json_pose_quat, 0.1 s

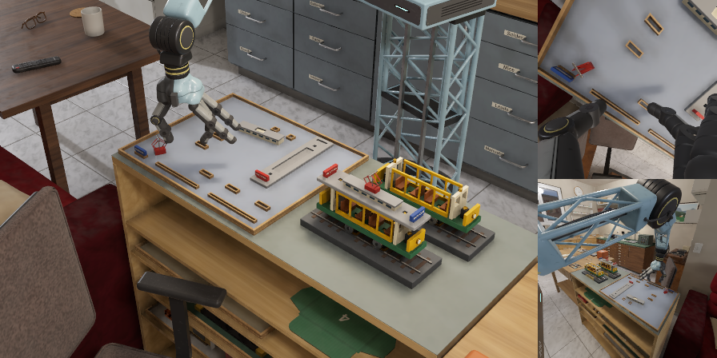R 892 149 959, -3 3 -100, -76 65 4, 68, tips 0 -47 176, 30 125 157, 0 44 178, -30 123 159. Camera 1610 1631 1957, -45 -69 -57, -83 56 -2
{"arm": {"position": [0.892, 0.149, 0.959], "rotation": [0.008, 0.416, -0.909, -0.018], "gripper": 0.068, "thumb": [0.000, -0.047, 0.176], "index": [0.030, 0.125, 0.157], "middle": [0.000, 0.044, 0.178], "ring": [-0.030, 0.123, 0.159]}}

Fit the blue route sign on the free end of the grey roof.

{"arm": {"position": [0.925, 0.100, 0.960], "rotation": [0.003, 0.273, -0.962, -0.015], "thumb": [0.000, -0.046, 0.176], "index": [0.030, 0.124, 0.157], "middle": [0.000, 0.045, 0.178], "ring": [-0.030, 0.125, 0.156]}}
